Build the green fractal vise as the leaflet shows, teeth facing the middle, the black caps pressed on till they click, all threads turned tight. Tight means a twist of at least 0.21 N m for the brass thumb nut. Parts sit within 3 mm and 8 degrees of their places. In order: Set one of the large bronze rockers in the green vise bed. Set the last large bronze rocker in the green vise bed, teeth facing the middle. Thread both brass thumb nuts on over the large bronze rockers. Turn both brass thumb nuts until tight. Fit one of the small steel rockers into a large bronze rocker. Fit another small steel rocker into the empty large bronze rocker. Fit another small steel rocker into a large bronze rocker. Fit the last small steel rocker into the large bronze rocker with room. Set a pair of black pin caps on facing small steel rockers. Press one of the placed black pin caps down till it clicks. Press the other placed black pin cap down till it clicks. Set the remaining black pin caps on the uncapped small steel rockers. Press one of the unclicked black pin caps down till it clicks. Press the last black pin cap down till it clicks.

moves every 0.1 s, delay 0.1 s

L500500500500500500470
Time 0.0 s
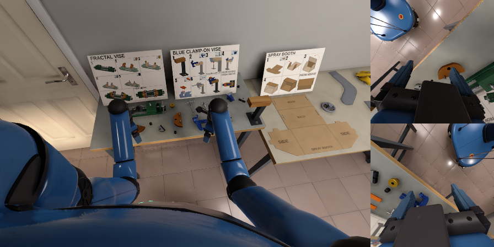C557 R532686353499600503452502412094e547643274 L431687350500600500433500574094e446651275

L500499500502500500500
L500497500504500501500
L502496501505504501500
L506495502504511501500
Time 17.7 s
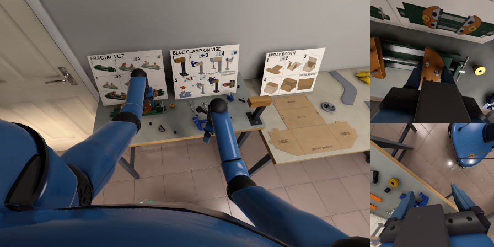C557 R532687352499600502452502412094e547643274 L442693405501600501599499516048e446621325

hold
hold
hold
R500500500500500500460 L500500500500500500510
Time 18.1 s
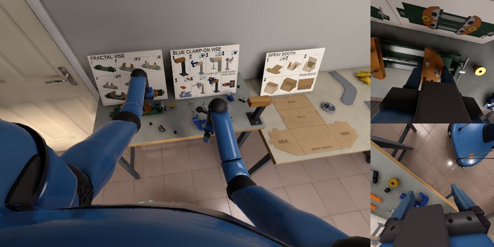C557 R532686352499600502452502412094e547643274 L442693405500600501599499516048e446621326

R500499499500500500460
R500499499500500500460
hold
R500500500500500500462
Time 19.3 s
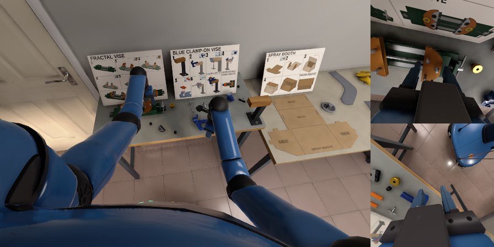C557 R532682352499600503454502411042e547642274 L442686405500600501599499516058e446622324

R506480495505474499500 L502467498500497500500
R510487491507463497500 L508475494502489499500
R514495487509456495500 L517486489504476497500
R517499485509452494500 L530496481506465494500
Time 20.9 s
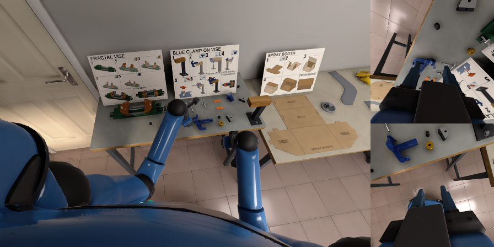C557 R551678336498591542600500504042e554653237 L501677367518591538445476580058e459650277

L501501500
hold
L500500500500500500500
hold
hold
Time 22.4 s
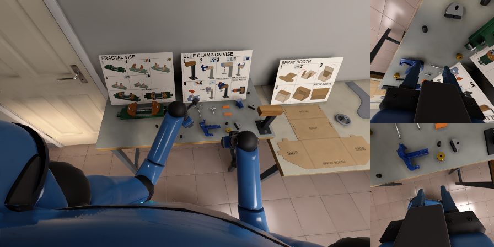C557 R551678336498591542600500504042e554653237 L501678368518591539444477580058e459650276

B534505545
B534505546
B533505545
B532504543
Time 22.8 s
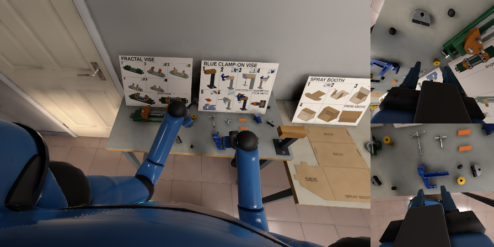C557 R551678336498591542600500504042e554653236 L501678367518591538444477580058e459650276

B530504539
B526503534
B521502528
B515502521
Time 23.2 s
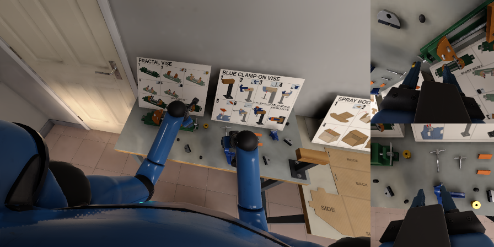C557 R551678335498591542600500504042e554653236 L501678367518591538444477580058e459650275

B509501513
hold
hold
hold
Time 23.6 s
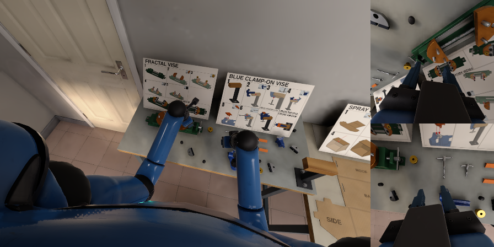C557 R551678336499591542600500504042e555653236 L502678367518591538444477580058e459650276

hold
hold
hold
hold
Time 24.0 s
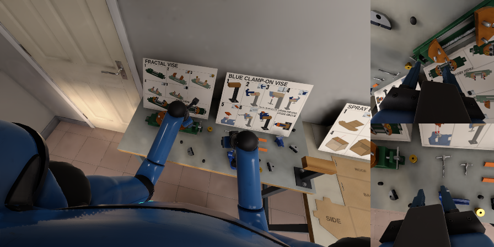C557 R551678336498591542600500504042e554653236 L502678368518591538444477580058e459650276

hold
hold
L500499499500500500484
R500498500 L500498500
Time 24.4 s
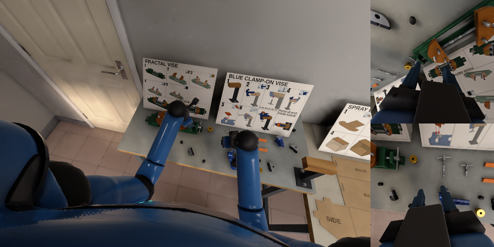C557 R551678336498591542600500504042e554653237 L501678368518591538444477580058e459650277

R500497500500499500500 L501497500
R503496498499495498500 L503496500498500501500
R507495495498489495500 L508495500496500502500
R517496489495478490500 L519497500493500504500
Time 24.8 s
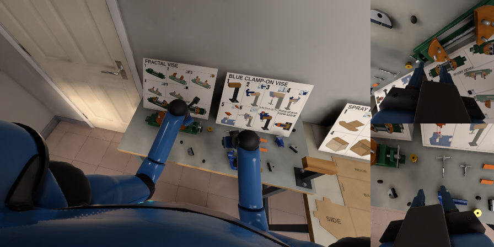C557 R552676335498591541599496513042e555653237 L503676367517592536445479581042e461650279

R528499481492468486500 L531499500489500505500
R538500474491462486500 L543505500486500506500
R546501469490459486500 L550511499486500507500
R549505467490459487500 L547521499486500507500
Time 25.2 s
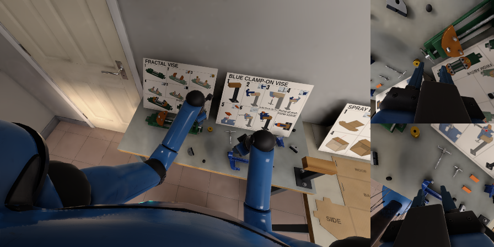C557 R568676324499596528575482564042e555653236 L521679367508598517446489584042e474642293

R547510466489459489500 L540529499487500506500
R542520469488458491500 L528532499490500504500
R536530474487459492500 L516530499493500502500
R526534481489467495500 L507521500496500501500
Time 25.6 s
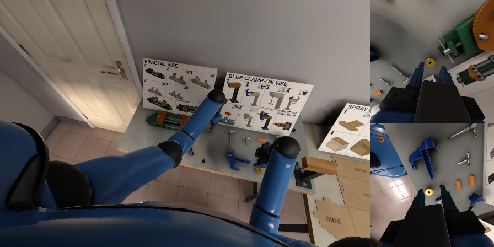C557 R587684311500599510519490598042e556653236 L534692367500600501447499585042e485631303

R515532488491476498500 L502511500
R507523494494487499500 L500504500
R502512498496495500500
R500504500
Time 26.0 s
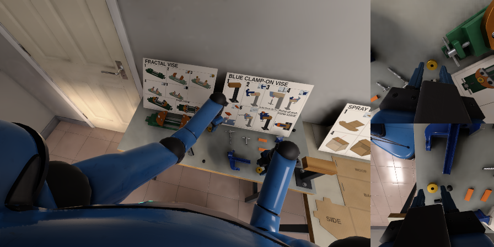C557 R591695308500600500496500600042e557653237 L535695367500600500447500585042e486630304

R500501500
hold
hold
L500500500
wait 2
R500501500 L500501500
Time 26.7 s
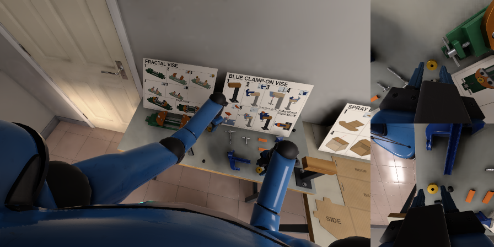C557 R592695308500600500496500600042e557653237 L535695367500600500447500585042e486630304

R500502500 L500502500
R499505500 L500505499
R499508501 L499508499
R499510501 L499510499
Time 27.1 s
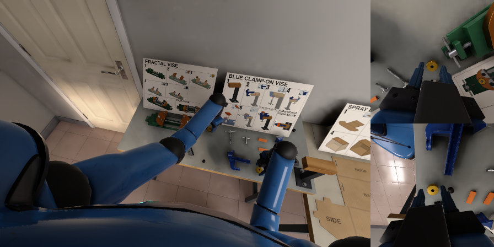C557 R591697308500600500496500600042e557653237 L535697367500600500447500585042e486630304

R499509500 L500510500
R500506500 L500506500
R500503500 L500503500
hold
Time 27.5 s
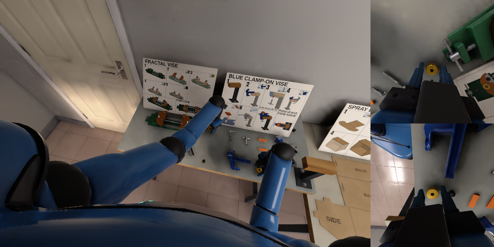C557 R591701308500600500496500600042e557653237 L535701367500600500447500585042e487630304

hold
hold
R500500500500501500460 L500500500501500500460
R500500500500501500460 L500500500500500500460
R500500500500500500460 L500500499500500500460
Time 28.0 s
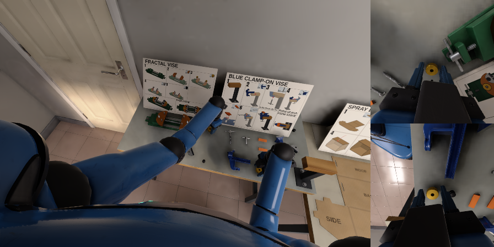C557 R591701308500600500497500600041e557653237 L535701367500600500447500585042e487630304

hold
R500499500500500500472 L500500499500500500464
L500499500
R500498500502500499500 L500497500
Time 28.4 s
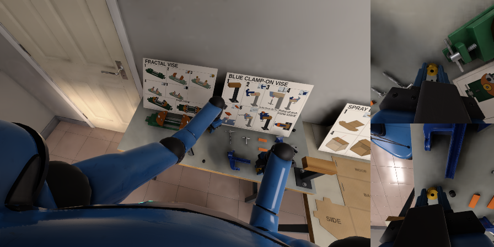C557 R591701308500600500497500600027e557653237 L535701367500600500447500585027e487630304

R500494500505500498500 L500494500
R500484499506500497500 L499485500
R499472499506499497500 L499472500
R494464503506496497500 L495462500500498500500
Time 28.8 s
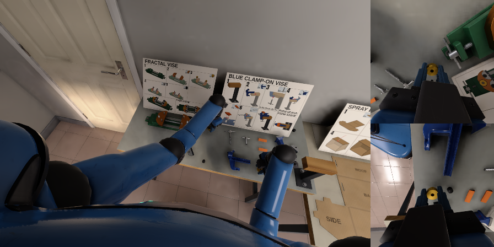C557 R591694308504600508496492600027e555653233 L534694367500600500447500585027e486631303

R487462509504491498500 L487458502500494500500
R476469518502486499500 L475464506500491500500
R464481527501482499500 L460476509499488500500
R454491534501480499500 L448488512499486500500
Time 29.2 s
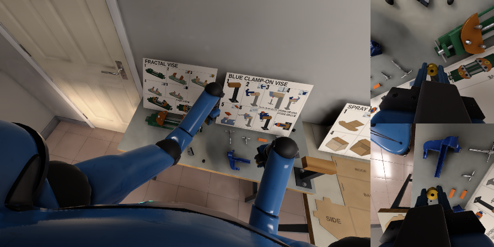C557 R581681316505599514476488596027e556653237 L523679370501600501436500577027e480634303

R449497538499480500500 L440496513499486501500
R447499540498480501500 L437499514500486501500
R446500540498479501500 L437500514500486500500
R446500540498479500500 L437500514500486500500
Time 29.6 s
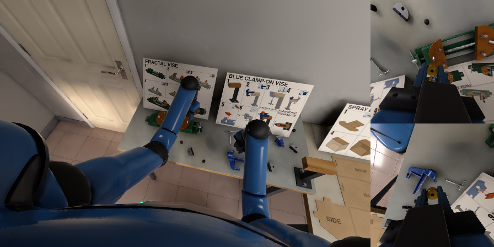C557 R558680333501599512447490584027e555651251 L497678375501600500421500561027e468638303

R446500540497480500500 L437499514500486501500
R447499540497480500500 L440500513500486501500
R447499540497480499500 L444502511500486500500
R446499540496480499500 L454505509500487500500
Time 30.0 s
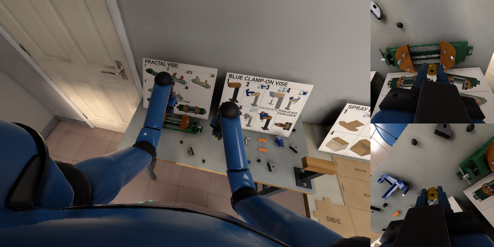C557 R534680350499600506423495564027e548644271 L470678381501600500409501542027e457639304

R446499540497480499500 L468508507500489501500
R448499539498480500500 L482509504500493501500
R452500536498480500500 L493507501500497500500
R460501530499481500500 L500503500500499500500
